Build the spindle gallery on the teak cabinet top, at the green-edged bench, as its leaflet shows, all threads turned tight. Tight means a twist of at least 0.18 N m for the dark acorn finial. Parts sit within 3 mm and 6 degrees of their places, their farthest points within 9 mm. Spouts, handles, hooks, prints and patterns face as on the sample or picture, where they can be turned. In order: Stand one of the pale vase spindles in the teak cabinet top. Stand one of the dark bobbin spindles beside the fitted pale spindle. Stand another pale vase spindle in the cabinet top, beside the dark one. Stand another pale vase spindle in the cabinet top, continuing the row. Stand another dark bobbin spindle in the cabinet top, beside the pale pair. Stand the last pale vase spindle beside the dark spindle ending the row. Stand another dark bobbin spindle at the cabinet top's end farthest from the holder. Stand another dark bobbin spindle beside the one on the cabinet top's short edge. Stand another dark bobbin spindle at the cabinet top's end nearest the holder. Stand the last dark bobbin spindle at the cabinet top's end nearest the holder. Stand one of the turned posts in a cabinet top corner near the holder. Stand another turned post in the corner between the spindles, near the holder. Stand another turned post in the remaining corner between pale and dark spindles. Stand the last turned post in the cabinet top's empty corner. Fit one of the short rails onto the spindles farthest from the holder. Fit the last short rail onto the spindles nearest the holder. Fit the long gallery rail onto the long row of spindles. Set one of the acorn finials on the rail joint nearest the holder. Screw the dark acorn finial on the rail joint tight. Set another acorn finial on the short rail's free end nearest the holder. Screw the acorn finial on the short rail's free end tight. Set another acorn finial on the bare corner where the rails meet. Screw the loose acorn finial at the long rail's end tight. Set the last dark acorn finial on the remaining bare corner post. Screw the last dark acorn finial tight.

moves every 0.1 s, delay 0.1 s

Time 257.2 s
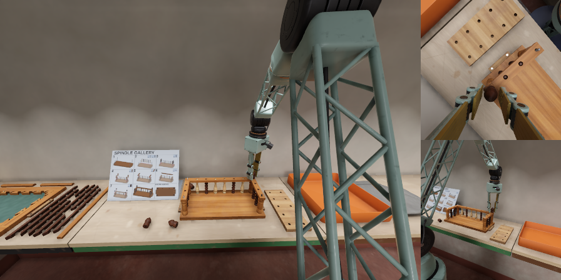C520 R564619428500600500431500428040e553466332 E479520

R500500500500459500500
R500500500500458500500
R500500500500459500500
R500500500500459500500
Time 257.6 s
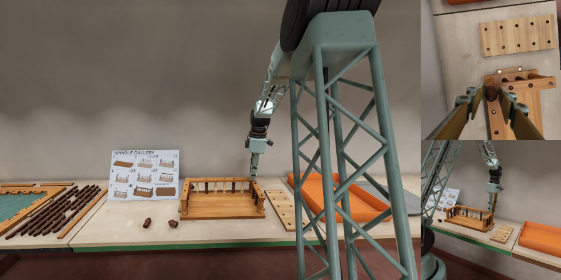C520 R564619428500600500485500401040e553466332 E479520

R500500500500459500500
R500500500500458500500
R500500500500459500500
R500500500500459500500
